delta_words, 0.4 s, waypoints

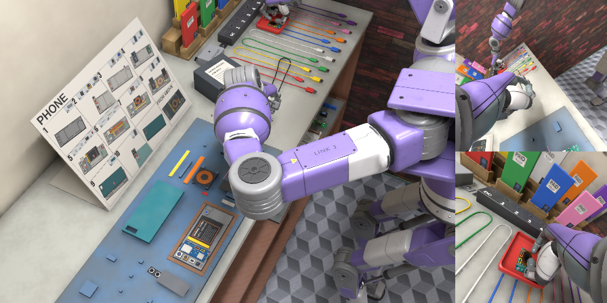R 158 1054 1430, -3 100 2, -85 -3 52, 5, tips 17 33 106, 18 61 108, 7 44 73, -10 40 64. L 90 934 868, -1 100 -3, -46 -3 -89, 0, tips 33 -78 94, 29 -109 121, 5 -40 64, -10 -38 59. Base. Camera 1057, 0 78 63, 100 0 0

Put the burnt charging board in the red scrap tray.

R up 4 open 2t501499501i500502500m500500500r500500500 Lt500499500i500500500m500500500r500500500 B500500500
